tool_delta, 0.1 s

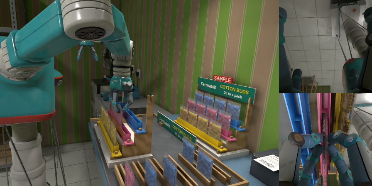R -64 207 674, -3 100 3, -91 -4 41, 11, tips 0 -13 122, 12 0 122, 0 11 123, -13 0 122. L -318 51 1184, 0 100 0, 90 0 -44, 126, tips 0 73 123, 73 0 123, 0 -73 123, -73 0 123. Base. Camera 372, 1 21 98, 100 -3 0

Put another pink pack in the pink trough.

R500500503500500500502t500498500i501500500m500502500r498500500 L500500500 B500500500
